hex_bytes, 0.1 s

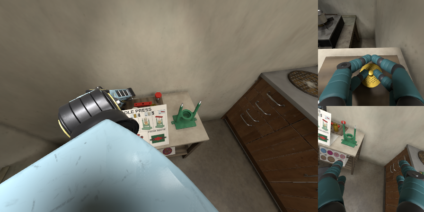R 524 297 -57, -11 58 81, 89 -31 34, 112, tips 19 -66 131, 19 66 131, -19 66 131, -19 -66 131. L -387 704 491, -79 60 -12, -14 1 99, 0, tips 19 7 130, 19 -6 130, -19 -12 131, -19 13 132. Base. Head 49 54. Camera 751, 0 81 58, 100 0 0

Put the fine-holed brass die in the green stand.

8008008008008008000008008008008008008008008008008008008008137FE7FA800800800FFF800800800800800800800800800800800800800800800800800
